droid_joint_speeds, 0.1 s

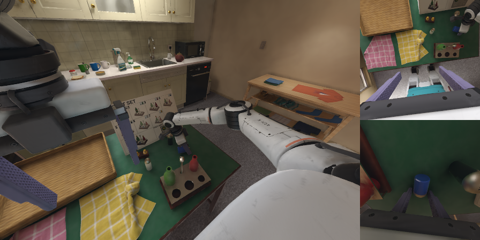R joints 74 37 -99 67 72 -86 -33, 509 -371 16, -14 -35 -93, 93 -37 0, 54. L joints 117 15 -81 103 120 -99 92, 325 8 387, 0 0 -100, 0 -100 0, 128. Torso joints 383. Base. Head -35 37. Camera 141 -50 606, 65 -46 -60, -58 -81 0

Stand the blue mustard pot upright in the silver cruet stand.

[-0.08, 0.47, 0.26, 0.34, 0.22, 0.40, -0.23, 0.58, 0.00, 0.00, 0.00, 0.00, 0.00, 0.00, 0.00, 0.00, 0.000, 0.000, 0.000, 0.00, 0.00, 0.00]
